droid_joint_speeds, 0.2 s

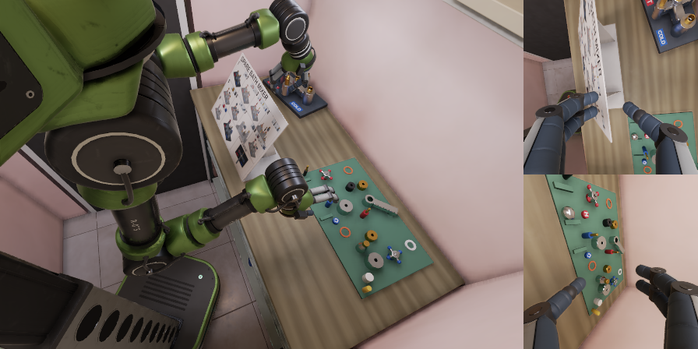R joints 56 -17 137 0 -106 0, 295 -541 1047, 45 -68 -58, 32 -49 81, 70, tips 0 -44 145, 12 43 147, -12 43 147. L joints -51 70 31 -4 -67 161, 594 -348 1182, 18 23 -96, 42 -90 -14, 34, tips 0 26 145, 12 -25 147, -12 -25 147. Torso joints 723. Base. Camera -79 -413 1671, 56 8 -82, 25 -96 8

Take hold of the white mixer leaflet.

[0.01, -0.01, 0.01, 0.00, 0.00, -0.01, 0.44, 0.000, 0.000, 0.000, 0.000, 0.000, 0.000, 0.000, 0.000, 0.000, 0.00, -0.02, 0.05, 0.00, -0.02, 0.00, 0.73, 0.000, 0.000, 0.000, 0.000, 0.000, 0.000, 0.000, 0.000, 0.000, 0.000, 0.047, -0.140, 0.47]
